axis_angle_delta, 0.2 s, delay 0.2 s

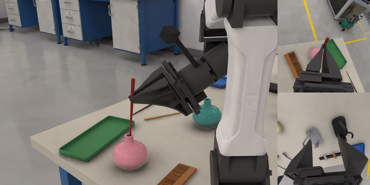R 398 -295 916, -4 -2 -100, -2 100 -2, 75. L 281 348 962, 36 77 -52, 93 -25 28, 4. Camera -254 651 1206, 81 -47 -36, -52 -85 -5

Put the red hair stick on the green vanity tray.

left position: -0.9 -0.5 2.8; rotation: -0.97 0.15 0.20 9.3; gripper: 0.0
